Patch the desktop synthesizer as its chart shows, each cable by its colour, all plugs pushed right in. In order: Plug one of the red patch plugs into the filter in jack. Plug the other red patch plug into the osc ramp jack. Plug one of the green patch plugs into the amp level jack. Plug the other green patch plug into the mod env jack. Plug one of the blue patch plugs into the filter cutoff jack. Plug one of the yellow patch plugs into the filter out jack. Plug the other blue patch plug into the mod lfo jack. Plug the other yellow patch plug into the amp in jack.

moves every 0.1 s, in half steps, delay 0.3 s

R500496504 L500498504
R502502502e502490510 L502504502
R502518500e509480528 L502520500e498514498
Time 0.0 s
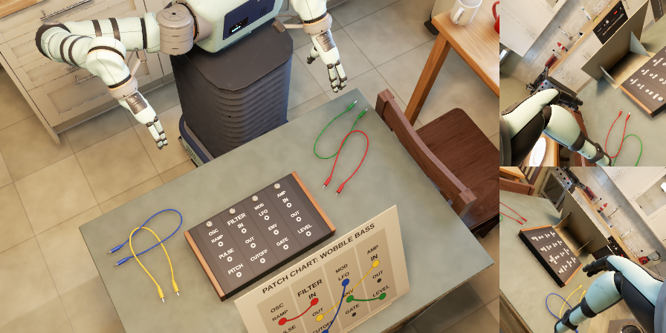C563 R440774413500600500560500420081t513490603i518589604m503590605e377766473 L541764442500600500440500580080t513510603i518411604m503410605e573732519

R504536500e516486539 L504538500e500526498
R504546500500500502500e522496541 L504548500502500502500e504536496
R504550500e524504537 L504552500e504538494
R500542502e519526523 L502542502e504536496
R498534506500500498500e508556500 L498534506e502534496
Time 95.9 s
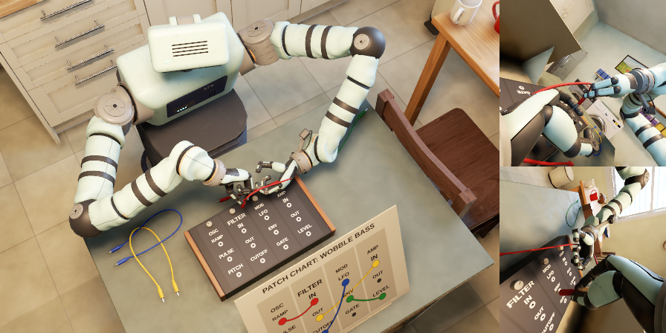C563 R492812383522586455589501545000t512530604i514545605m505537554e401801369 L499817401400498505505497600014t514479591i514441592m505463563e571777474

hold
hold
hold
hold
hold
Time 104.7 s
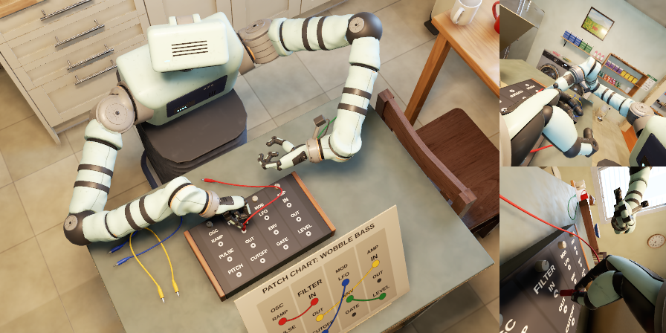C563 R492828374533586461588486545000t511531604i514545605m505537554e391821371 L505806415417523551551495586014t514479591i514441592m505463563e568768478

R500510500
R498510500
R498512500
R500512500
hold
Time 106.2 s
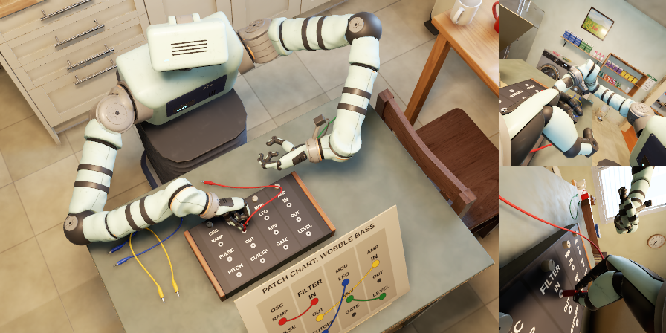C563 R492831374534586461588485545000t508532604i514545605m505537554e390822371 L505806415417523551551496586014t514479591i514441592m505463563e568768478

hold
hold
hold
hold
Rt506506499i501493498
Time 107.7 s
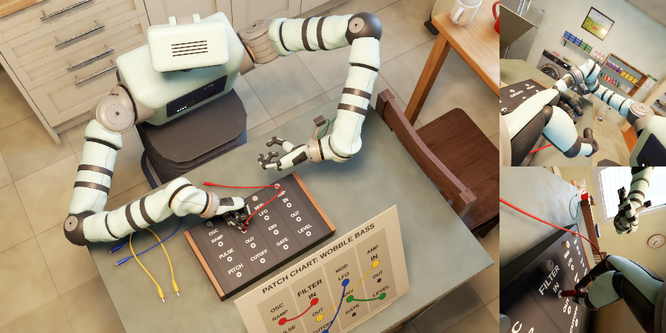C563 R492830374534586461588486544000t508530604i514546606m505537554e390822371 L505806415417523551551495586014t514479591i514441592m505463563e568768478

R502492496513498521500t502495500i499507500m500500502
R502492496515498523500t503494500
R502492496515498523500t503497500i499504500m500500506
R502492498511498519500t502500500
R500494500506500510500m500501505
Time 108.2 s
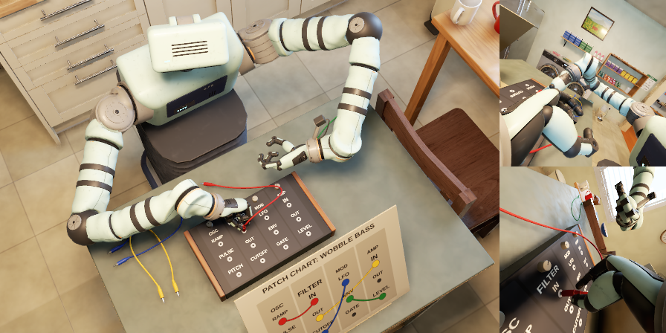C563 R492830374523592468589493545005t509526604i513551605m505537555e394817370 L505806415417523551551495586014t514479591i514441592m505463563e568768478

Rm500500504
Rm499500504
Rm499500504
hold
Rm500500501
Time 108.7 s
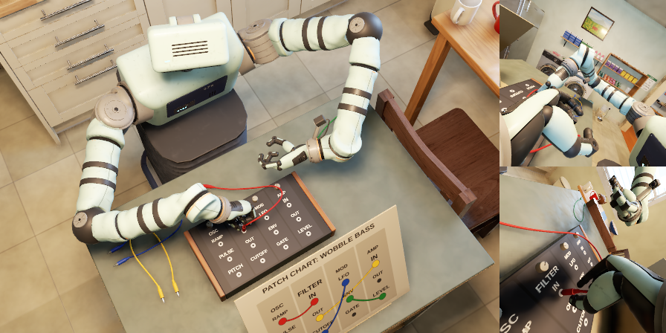C563 R492829373512596475589500545007t512525604i513554606m506537562e399812369 L505806415417523551551495586014t514479591i514441592m505463563e568768478

Rt501500501
hold
Rt501500500m500500499
hold
hold
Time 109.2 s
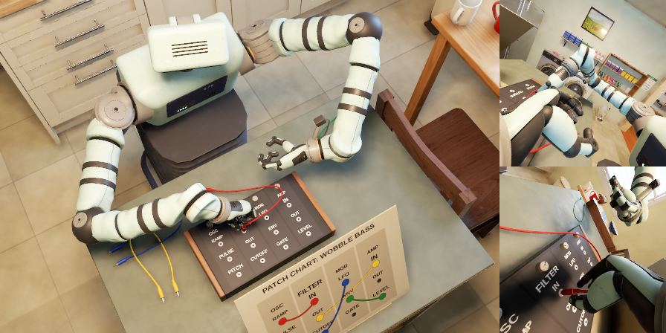C563 R492829373512596475589500545007t512525605i513554606m505537565e399812369 L505806415417523551551495586014t514479591i514441592m505463563e568768478

Rm500500499
Rm500500498
hold
hold
hold
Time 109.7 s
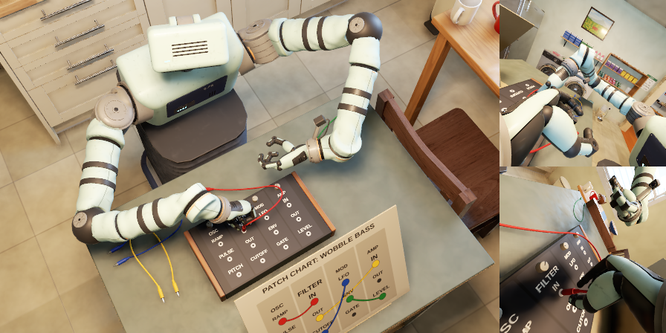C563 R492829373512596475589500545007t513525604i513553605m505537564e399812369 L505806415417523551551495586014t514479591i514441592m505463563e568768478

hold
Rm501500500
hold
Ri500498500
Rt500504500i501495500
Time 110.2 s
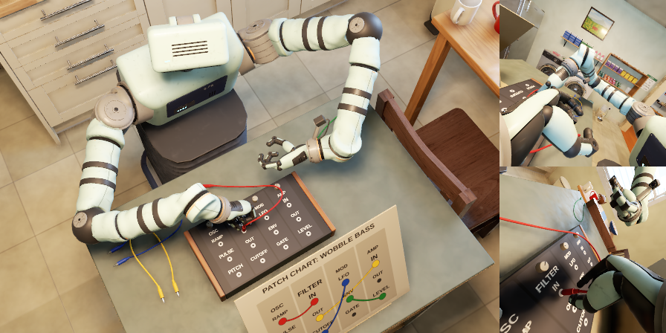C563 R492829373512596475589500545007t513525604i513553605m505537562e399812369 L505806415417523551551495586014t514479591i514441592m505463563e568768478

R500498500i501494500m499500500
Rt500504500i501494500
Rt500504500i501494500
Rt500504500i501494499
Rt500502500i500499499
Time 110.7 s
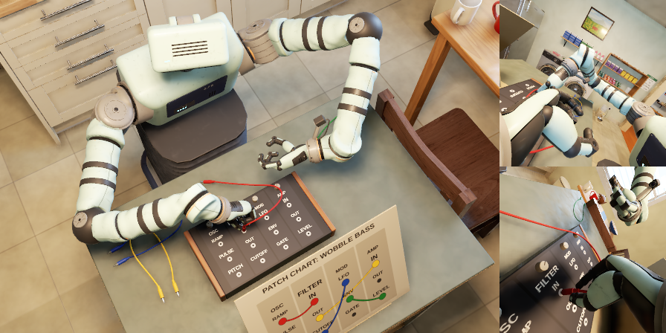C563 R492829373512596475589500545002t513528604i513549606m505537562e399812369 L505806415417523551551495586014t514479591i514441592m505463563e568768478

Rt500504499i501493498
Rt500508498i501490497m500500497
hold
hold
Ri502490497m500500497
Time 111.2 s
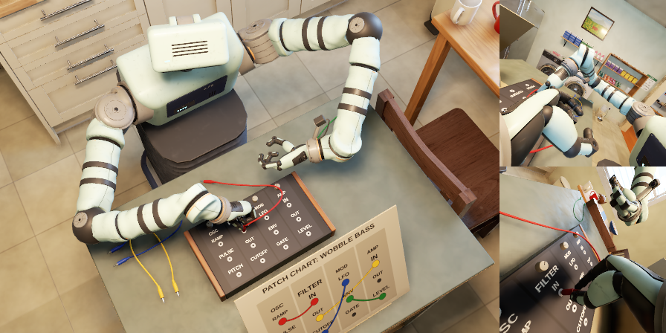C563 R492829373512596475589500545000t513530605i514546606m505537562e399812369 L505806415417523551551495586014t514479591i514441592m505463563e568768478

hold
Rt501509497m500500497
hold
Ri501491497m500500498
Rt501507498i501493498
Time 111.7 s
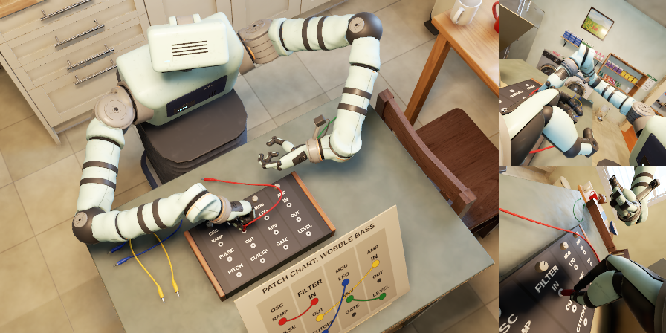C563 R492829373512596475589500545000t512530605i514544606m505537557e399812369 L505806415417523551551495586014t514479591i514441592m505463563e568768478

hold
Ri500494498m500500501
hold
hold
hold
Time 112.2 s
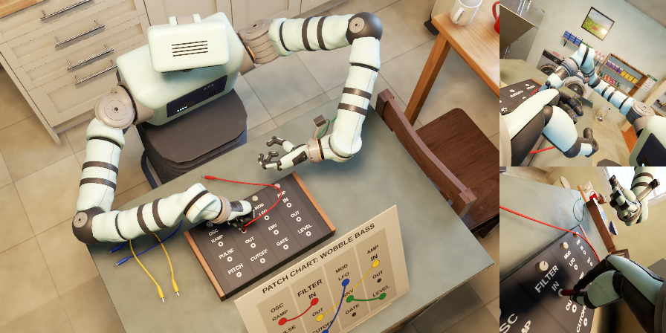C563 R492829373512596475589500545000t513529605i515544606m505537555e399812369 L505806415417523551551495586014t514479591i514441592m505463563e568768478

hold
hold
hold
hold
hold
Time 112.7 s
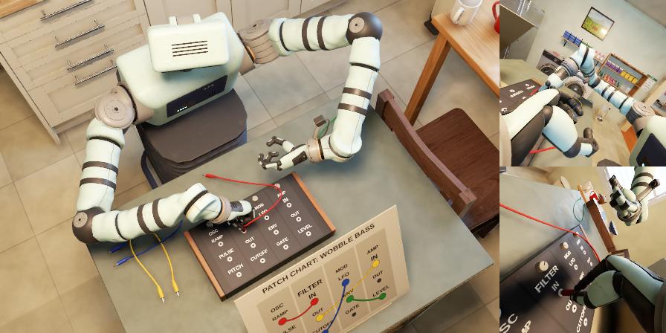C563 R492829373512596475589500545000t513529605i514544606m505537556e399812369 L505806415417523551551495586014t514479591i514441592m505463563e568768478

Rm500500501
Rt501505499i501496499m500500502
Rt500501499i500502499m500500504
Rt500499499i499508500m500500505
Rt500499499i498510500m500500505
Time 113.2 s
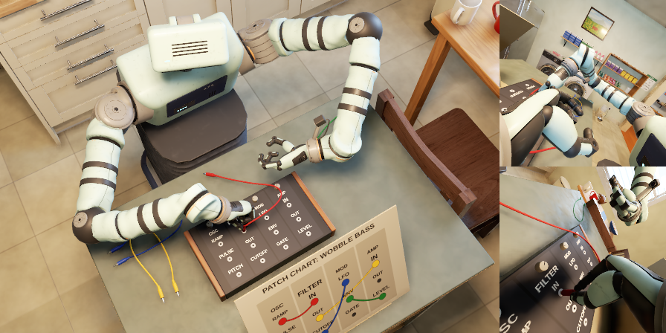C563 R492829373512596475589500545000t512529605i514544606m505537557e399812369 L505806415417523551551495586014t514479591i514441592m505463563e568768478

Rt500499500
Ri500503499m500500501
Ri500499499
Ri500498500
R500496502
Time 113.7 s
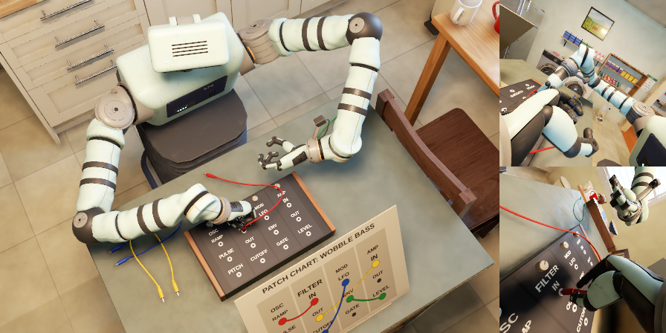C563 R492829373512596475589500545004t512528604i513553606m505537563e399812369 L505806415417523551551495586014t514479591i514441592m505463563e568768478

R502496500
hold
hold
hold
hold
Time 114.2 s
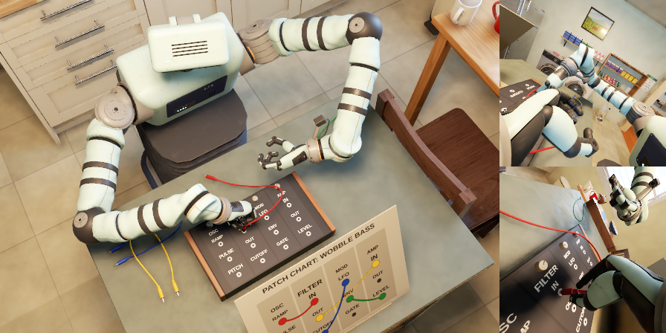C563 R492829373512596475589500545003t512528605i513551606m505536563e399812369 L505806415417523551551495586014t514479591i514441592m505463563e568768478

hold
hold
Rm501500499
hold
hold
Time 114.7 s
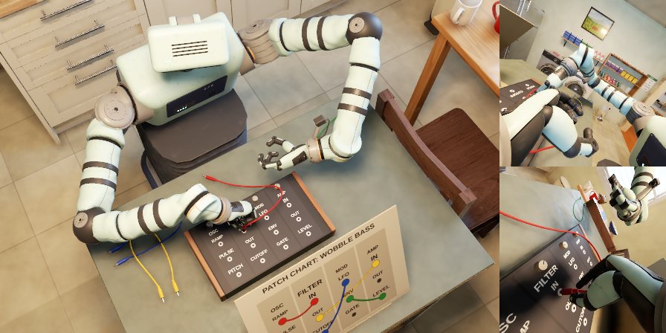C563 R492829373512596475589500545003t512528605i513551606m505536563e399812369 L505806415417523551551495586014t514479591i514441592m505463563e568768478

hold
hold
Rm499501501
Rt500505500i501494500m499500501
hold
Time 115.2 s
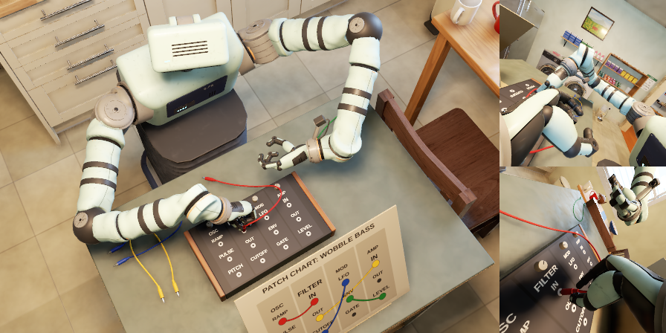C563 R492829373512596475589500545003t512528605i513551606m506536562e399812369 L505806415417523551551495586014t514479591i514441592m505463563e568768478

Rt500506500i501493500
Rt500501499
Rt501506498i501493498m500500499
Rt501510497i502489496m500500497
hold
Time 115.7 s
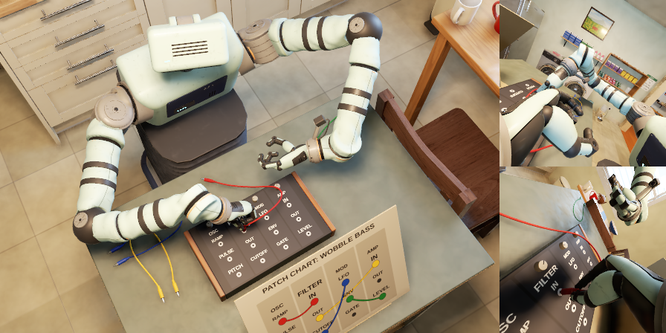C563 R492829373512596475589500545000t512531605i514547606m505536563e399812369 L505806415417523551551495586014t514479591i514441592m505463563e568768478

Rm500500497
Ri501491497m500500497
Rt501507498i501493498
Rt501506498i501494498m500500498
hold
